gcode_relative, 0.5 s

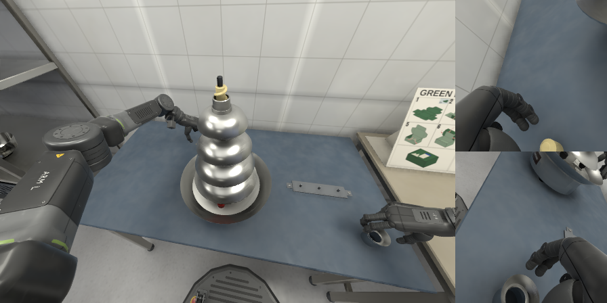R 345 -397 64, 0 0 -100, 25 97 0, 67, tips 15 5 124, 24 88 126, 6 88 125, -10 40 66, -21 39 60. L 664 268 60, 0 0 -100, -50 87 0, 47, tips 15 -16 124, 24 -78 126, 6 -78 125, -10 -41 66, -22 -39 60. Base. Head 10 39. Camera 148 14 560, 67 14 -73, 17 -98 -3

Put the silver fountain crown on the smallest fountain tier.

T1 G91 G1 X0.6 Y-0.4 Z-30.6 A0.0 B0.0 C0.0 S67.4
T2 G91 G1 X0.0 Y0.0 Z0.0 A0.0 B0.0 C0.0 S46.8
